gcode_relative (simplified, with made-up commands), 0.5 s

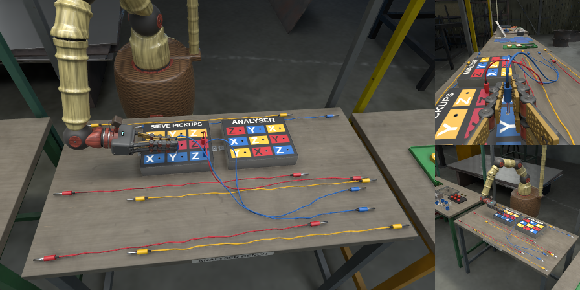R 550 84 127, 1 98 -19, 100 -1 0, 13. Base. Camera 1169 144 809, -66 10 -75, 11 99 3

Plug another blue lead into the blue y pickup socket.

G91 G1 X-1.3 Y9.1 Z-2.4 A0.5 B0.1 C-0.1 S0.0
